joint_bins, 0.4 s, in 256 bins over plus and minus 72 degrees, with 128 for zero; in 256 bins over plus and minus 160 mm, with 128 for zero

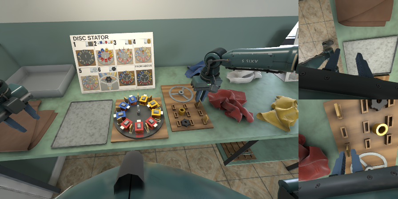R joints 100 47 -119 86 -81 69 36, 511 -294 67, -1 0 -100, 0 100 0, 16. L joints 91 77 -91 114 -90 90 -75, 393 364 148, 1 0 -100, 93 -37 1, 41. Torso joints 380. Base. Camera 109 -9 508, 69 -7 -72, -11 -99 0

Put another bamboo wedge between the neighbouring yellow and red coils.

126 127 126 127 127 125 128 0 128 128 128 128 128 128 128 95 128 128 128 128
